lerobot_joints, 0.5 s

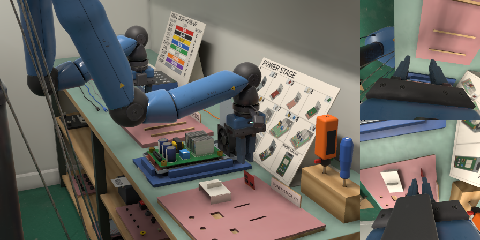R joints -2 14 89 0 -103 -92, 520 -202 99, -1 0 -100, 100 6 -1, 14. L joints 7 -8 122 0 -113 -97, 368 252 137, 0 0 -100, 100 0 0, 50. Torso joints 729. Base. Camera -139 -1462 704, 33 88 -33, 93 -36 -3
{"right_j1.pos": -1.6, "right_j2.pos": 13.9, "right_j3.pos": 88.5, "right_j4.pos": 0.2, "right_j5.pos": -102.8, "right_j6.pos": -91.5, "right_grip.pos": 15, "left_j1.pos": 7.1, "left_j2.pos": -8.3, "left_j3.pos": 121.6, "left_j4.pos": 0.0, "left_j5.pos": -113.3, "left_j6.pos": -97.1, "left_grip.pos": 53, "t1.pos": 728.9, "forward.pos": 0.0, "left.pos": 0.0, "turn_left.pos": 0.0}

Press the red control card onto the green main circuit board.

{"right_j1.pos": -0.3, "right_j2.pos": 14.9, "right_j3.pos": 82.7, "right_j4.pos": -0.1, "right_j5.pos": -97.3, "right_j6.pos": -93.5, "right_grip.pos": 15, "left_j1.pos": 7.0, "left_j2.pos": -8.3, "left_j3.pos": 121.5, "left_j4.pos": -0.1, "left_j5.pos": -113.3, "left_j6.pos": -97.0, "left_grip.pos": 53, "t1.pos": 728.9, "forward.pos": 0.1, "left.pos": -0.1, "turn_left.pos": 0.0}
